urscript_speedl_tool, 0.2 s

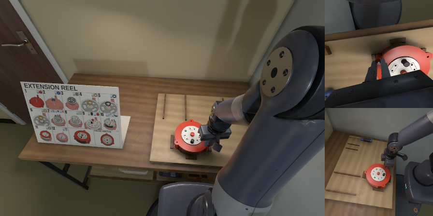R 202 629 306, 0 100 0, -100 0 -9, 14. Base. Camera 1511, 0 78 62, 100 0 0

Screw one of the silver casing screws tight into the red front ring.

speedl(in_tool([0.000, -0.003, -0.002, 0.00, 0.00, -0.61]), a=5)
rq_move(202)
set_base([0.000, 0.000, 0.00])
